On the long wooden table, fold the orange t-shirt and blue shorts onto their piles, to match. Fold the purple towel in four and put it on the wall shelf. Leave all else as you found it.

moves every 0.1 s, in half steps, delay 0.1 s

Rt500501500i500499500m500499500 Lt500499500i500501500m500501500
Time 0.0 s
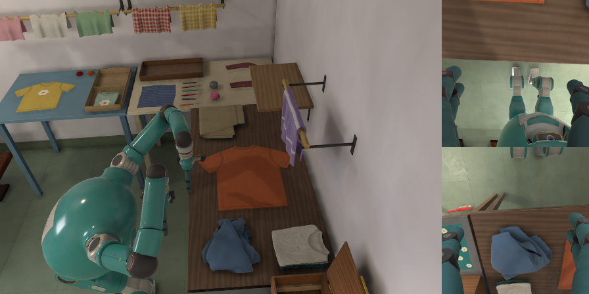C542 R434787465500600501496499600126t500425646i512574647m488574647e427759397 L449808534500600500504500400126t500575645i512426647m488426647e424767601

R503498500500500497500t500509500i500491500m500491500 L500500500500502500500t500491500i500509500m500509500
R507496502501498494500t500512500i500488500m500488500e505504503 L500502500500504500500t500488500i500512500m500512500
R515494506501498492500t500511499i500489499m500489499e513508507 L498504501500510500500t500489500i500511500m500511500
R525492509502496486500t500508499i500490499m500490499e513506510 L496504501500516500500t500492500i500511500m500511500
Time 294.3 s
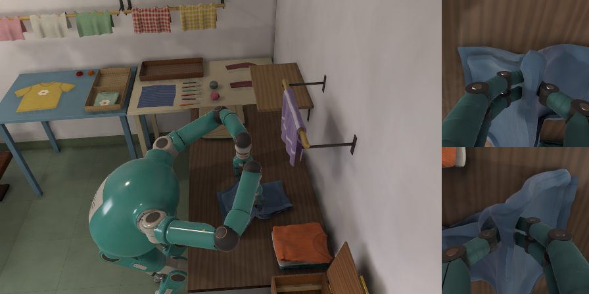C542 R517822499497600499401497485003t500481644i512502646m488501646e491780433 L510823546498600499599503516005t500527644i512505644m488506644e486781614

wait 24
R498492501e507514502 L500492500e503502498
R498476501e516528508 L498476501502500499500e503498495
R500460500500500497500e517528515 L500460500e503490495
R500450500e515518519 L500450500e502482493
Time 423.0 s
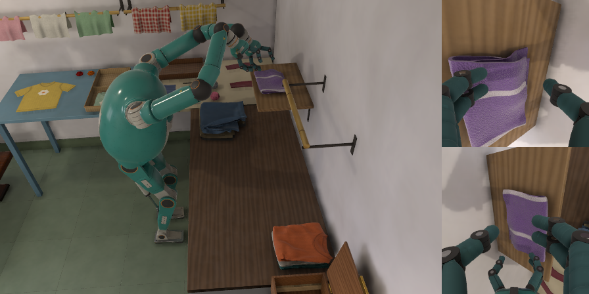C542 R529724635564577504424564495040t500471645i512528646m488528647e468716574 L546748679562579504579438506069t500544645i512458647m488457646e460726726

L499512496
hold
L500502500
hold
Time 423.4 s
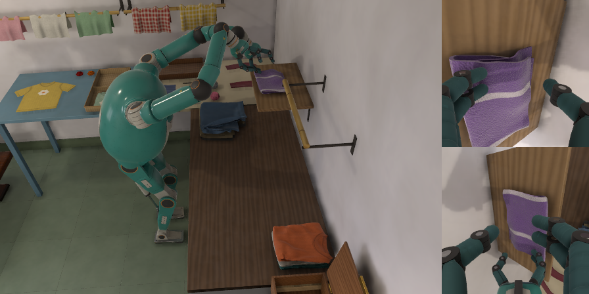C542 R529724635564577504424564495040t500471645i512528646m488528647e468716574 L545749679562579504578438505069t500544645i512458647m488457646e460727727

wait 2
L500500500
L500502500
L500504500
L500504500
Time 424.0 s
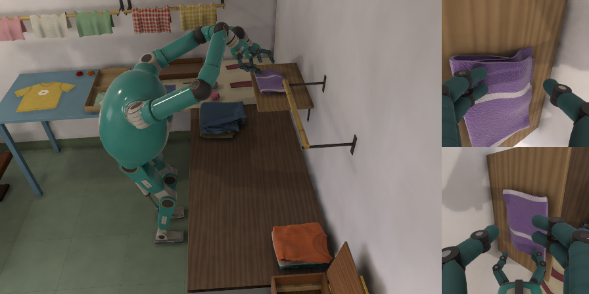C542 R529724635564577504424564495040t500471645i512528646m488528647e468716574 L546750679562579504578438505069t500544645i512458647m488457646e460727727

L500504500
hold
L500504500
L500504500
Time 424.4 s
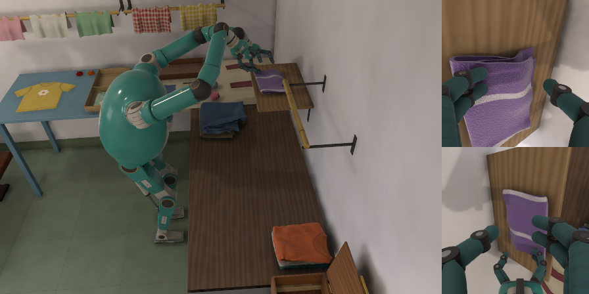C542 R529724635564577504424564495040t500471645i512528646m488528647e468716574 L546751679562579504578438505069t500544645i512458647m488457646e460727727

L500504500
L500502500
L500502500
hold
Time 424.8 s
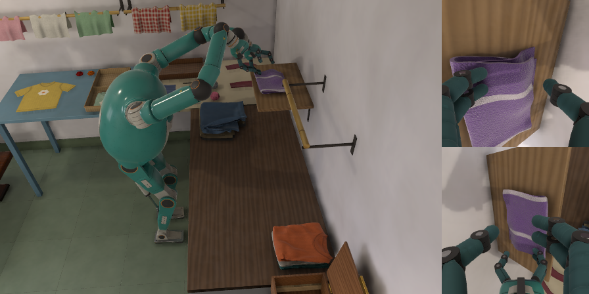C542 R529724635564577504424564495040t500471645i512528646m488528647e468716574 L546751679562579504578438505069t500544645i512458647m488457646e460727727

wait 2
L497500500
L494502499
L493502498
L493504498
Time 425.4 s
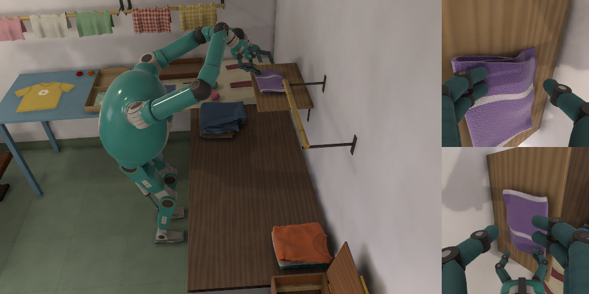C542 R529724635564577504424564495040t500471645i512528646m488528647e468716574 L545752679562579504578438506069t500544645i512458647m488457646e460728728

L492504496
L490504497
L490502497
L492502496
